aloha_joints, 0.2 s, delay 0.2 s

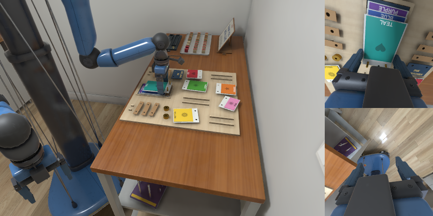R joints -7 9 105 0 -114 7, 474 -166 90, 0 0 -100, 0 -100 0, 94. L joints 49 -10 117 0 -107 166, 268 436 45, 0 0 -100, -58 81 0, 89. Torso joints 730. Base. Camera 940 -117 626, -60 48 -64, 66 75 -5
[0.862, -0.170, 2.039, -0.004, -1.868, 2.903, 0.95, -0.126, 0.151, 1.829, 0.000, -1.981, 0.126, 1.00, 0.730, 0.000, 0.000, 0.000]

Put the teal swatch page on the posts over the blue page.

[0.861, -0.175, 2.010, -0.004, -1.836, 2.903, 0.90, -0.126, 0.151, 1.829, 0.000, -1.981, 0.126, 1.00, 0.730, 0.000, 0.000, 0.000]
